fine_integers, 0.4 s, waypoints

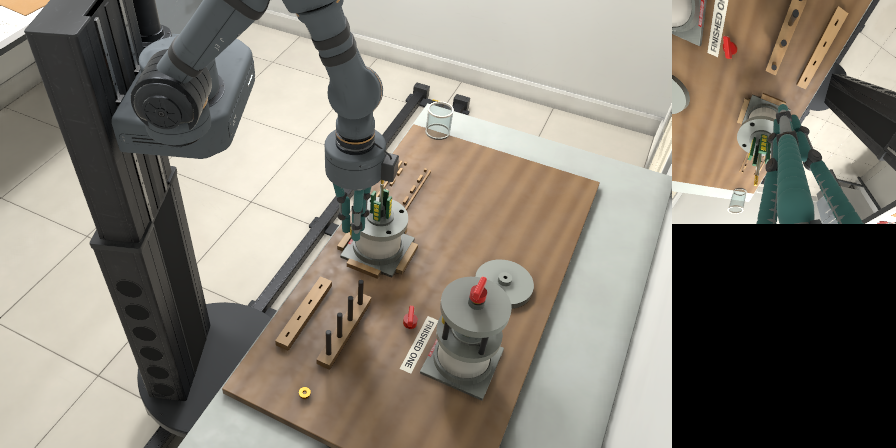R 399 -151 165, 1 -1 -100, -68 -74 0, 14. Base. Camera 482 -1013 1070, -9 69 -72, 99 13 0
39913,-15069,16521,29248,-11372,243,1448,0,0,0

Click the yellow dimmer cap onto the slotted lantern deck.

38970,-6152,17198,28689,-12925,-47,742,-6,-17,-1
